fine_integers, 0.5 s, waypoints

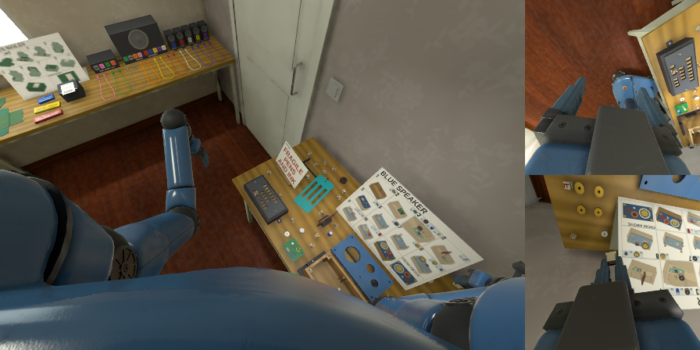R 252 -622 976, 23 -10 -97, 48 88 2, 13. L 521 368 1032, 0 0 -100, 0 -100 0, 94. Base. Camera 97 12 1732, 50 9 -86, 17 -98 0
25219,-62172,97567,7221,27966,-618,1321,52128,36827,103183,-31409,-2,4,9400,0,0,0

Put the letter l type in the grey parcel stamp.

27895,-48503,99567,-3162,28956,921,1122,52098,36750,103156,-31417,-2,16,9400,-7,29,-1
